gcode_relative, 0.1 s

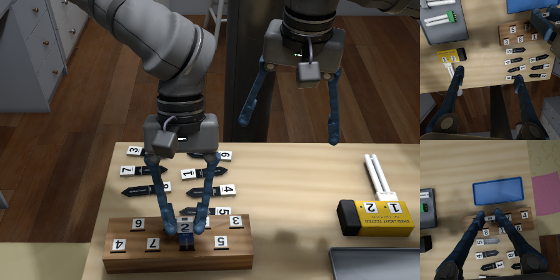R 661 114 129, 38 18 -91, 43 -90 0, 23. L 487 213 215, 0 0 -100, 10 -99 0, 124. Camera 967 286 636, -66 -28 -69, -40 92 0

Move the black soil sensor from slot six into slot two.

T1 G91 G1 X0.0 Y0.0 Z-6.2 A0.0 B0.0 C0.0 S0.0
